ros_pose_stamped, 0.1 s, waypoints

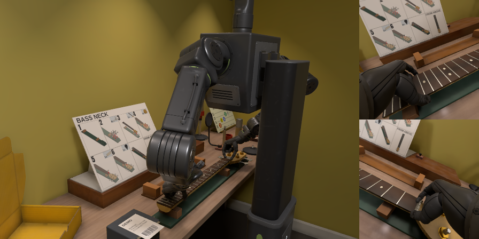R 214 -316 18, 0 36 -93, 100 3 1, 12, tips 12 19 104, 14 51 103, 6 36 58, -8 34 52, -18 34 47. L 197 127 5, 2 -44 -90, -100 -5 0, 33, tips 13 -9 105, 13 -72 106, 5 -38 53, -8 -36 47, -18 -35 43. Base. Camera -349 892 525, 56 -79 -24, -81 -59 3
right_pose: {position: {x: 0.2136, y: -0.3158, z: 0.0179}, orientation: {x: -0.684, y: -0.706, z: -0.132, w: 0.129}}
right_gripper: {position: 0.0124}
right_thumb: {thumb_x: 0.0117, thumb_y: 0.0186, thumb_z: 0.1036}
right_index: {index_x: 0.0145, index_y: 0.0508, index_z: 0.1025}
right_middle: {middle_x: 0.0055, middle_y: 0.0364, middle_z: 0.0583}
right_ring: {ring_x: -0.0080, ring_y: 0.0340, ring_z: 0.0518}
right_little: {little_x: -0.0178, little_y: 0.0337, little_z: 0.0470}
left_pose: {position: {x: 0.1966, y: 0.1267, z: 0.0046}, orientation: {x: 0.705, y: -0.673, z: 0.162, w: 0.157}}
left_gripper: {position: 0.0334}
left_thumb: {thumb_x: 0.0127, thumb_y: -0.0088, thumb_z: 0.1047}
left_index: {index_x: 0.0125, index_y: -0.0718, index_z: 0.1056}
left_middle: {middle_x: 0.0055, middle_y: -0.0379, middle_z: 0.0526}
left_ring: {ring_x: -0.0082, ring_y: -0.0357, ring_z: 0.0473}
left_little: {little_x: -0.0184, little_y: -0.0348, little_z: 0.0428}
base: {forward: 0.0000, left: 0.0000, turn_left: 0.000}

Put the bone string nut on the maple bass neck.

right_pose: {position: {x: 0.2144, y: -0.3156, z: 0.0166}, orientation: {x: -0.687, y: -0.703, z: -0.132, w: 0.128}}
right_gripper: {position: 0.0351}
right_thumb: {thumb_x: 0.0128, thumb_y: 0.0088, thumb_z: 0.1043}
right_index: {index_x: 0.0120, index_y: 0.0761, index_z: 0.1050}
right_middle: {middle_x: 0.0055, middle_y: 0.0369, middle_z: 0.0624}
right_ring: {ring_x: -0.0080, ring_y: 0.0339, ring_z: 0.0534}
right_little: {little_x: -0.0178, little_y: 0.0340, little_z: 0.0473}
left_pose: {position: {x: 0.1964, y: 0.1267, z: 0.0047}, orientation: {x: 0.704, y: -0.673, z: 0.163, w: 0.155}}
left_gripper: {position: 0.0194}
left_thumb: {thumb_x: 0.0139, thumb_y: -0.0218, thumb_z: 0.1035}
left_index: {index_x: 0.0132, index_y: -0.0564, index_z: 0.1042}
left_middle: {middle_x: 0.0055, middle_y: -0.0380, middle_z: 0.0525}
left_ring: {ring_x: -0.0082, ring_y: -0.0358, ring_z: 0.0473}
left_little: {little_x: -0.0179, little_y: -0.0339, little_z: 0.0437}
base: {forward: 0.0001, left: 0.0000, turn_left: 0.000}
